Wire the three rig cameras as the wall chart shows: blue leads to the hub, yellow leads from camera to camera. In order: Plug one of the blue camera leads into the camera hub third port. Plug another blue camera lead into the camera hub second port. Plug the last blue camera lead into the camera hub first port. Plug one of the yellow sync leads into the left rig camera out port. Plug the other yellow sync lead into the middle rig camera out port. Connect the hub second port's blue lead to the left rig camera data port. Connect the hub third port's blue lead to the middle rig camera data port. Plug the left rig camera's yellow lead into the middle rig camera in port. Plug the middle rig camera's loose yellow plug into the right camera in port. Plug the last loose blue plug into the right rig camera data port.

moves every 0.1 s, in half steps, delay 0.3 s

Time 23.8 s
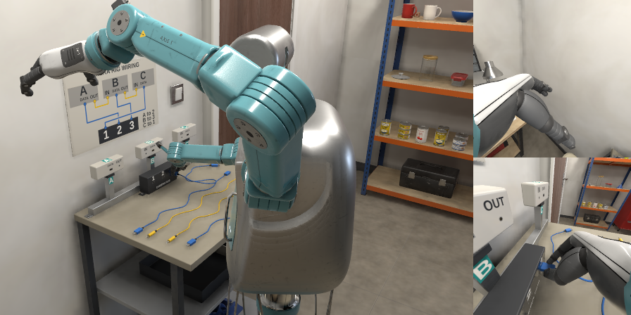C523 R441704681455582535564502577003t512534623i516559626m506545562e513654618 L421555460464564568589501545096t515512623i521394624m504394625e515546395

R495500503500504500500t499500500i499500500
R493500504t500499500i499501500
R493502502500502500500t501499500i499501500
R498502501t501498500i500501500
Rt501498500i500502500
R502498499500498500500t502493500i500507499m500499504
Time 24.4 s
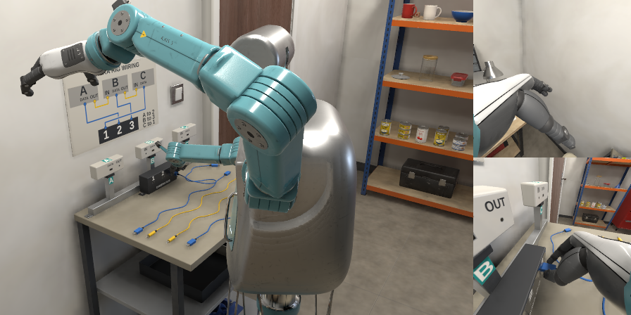C523 R440704681455582536565502576006t511533624i516562626m506545562e512654617 L421555460464564568589501545096t515512623i521394624m504394625e515546395

R505500497t502495500i499506499
R512490493t502497500i499503499m500499508e520496510
R521474485500498500500t502499501m500500505
R533460478500490500500i500499500m500500503
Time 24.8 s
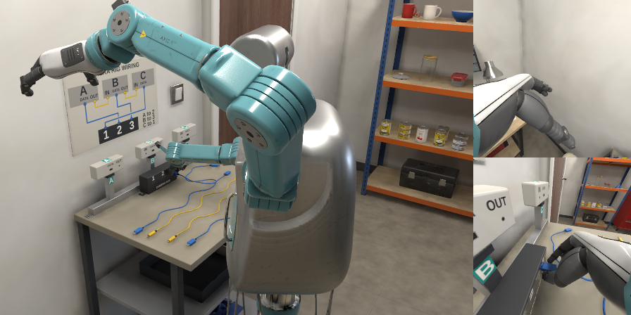C523 R440704681455582536565502576012t513528624i516566626m506544564e512654617 L421555460464564568589501545096t515512623i521394624m504394625e515546395

R545456473500476500500m500500502
R549460466500466500500t500499500i500501500m500500502
R547468457500460500500t500499500m500500502
R534476447500460500500m500500502
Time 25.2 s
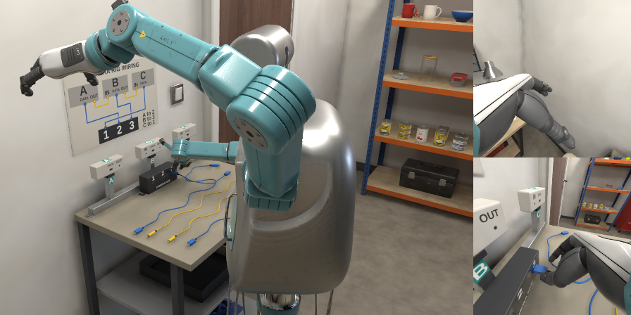C523 R446699677453582534561502579015t515526625i515568625m506544570e520653620 L421555460465564568589501545096t515512623i521394624m504394625e515546395

R514486435501460498500m500500502e567468515
R499494431501460498500i500499500m500500502
R488500432498460499500
R482502432498460499500
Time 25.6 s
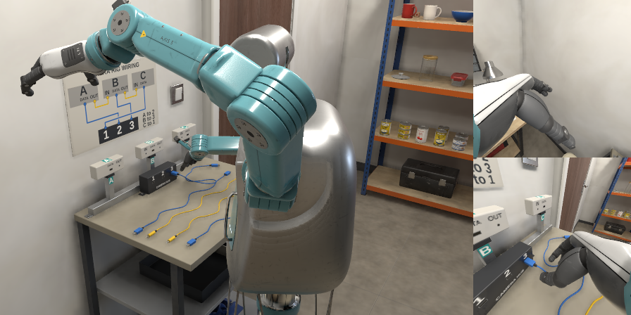C523 R454692667446582520537501593016t515525625i515569625m507543573e541648625 L421555460465564568589501545096t515512623i521394624m504394625e515546395

R480502432500460500500e514482508
R477504433500460500500e509480511
R475504435500460500500e505482512
R475504433500460500500e501486511
